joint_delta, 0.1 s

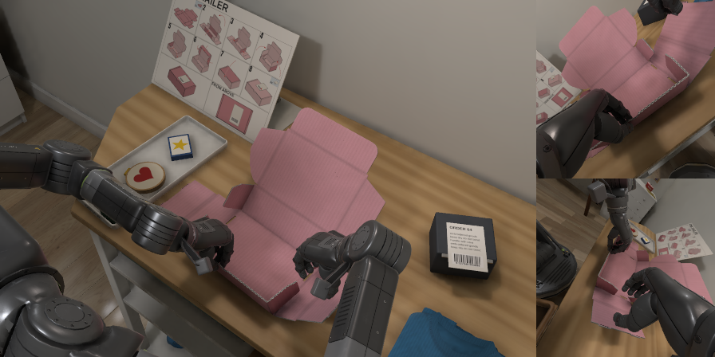R joints 51 62 -49 93 105 -77 -61, 434 -296 147, 0 0 -100, 12 99 0, 44, tips 15 17 124, 21 76 125, 4 76 125, -12 77 122, -28 79 109. L joints 50 6 -82 105 14 -98 81, 377 -87 58, 0 -1 -100, -100 7 0, 0, tips 15 -40 124, 21 -52 125, 5 -52 125, -11 -49 119, -27 -51 108. Torso joints 333. Base. Camera -38 -626 1047, 49 46 -74, 68 -73 -1

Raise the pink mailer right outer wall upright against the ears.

R482489492514500494457494t500508499i500497499m500499500r500498500l500498500 L499500500498501501500501t506471485i498517492m500507497r500502499l500500500 B500500500
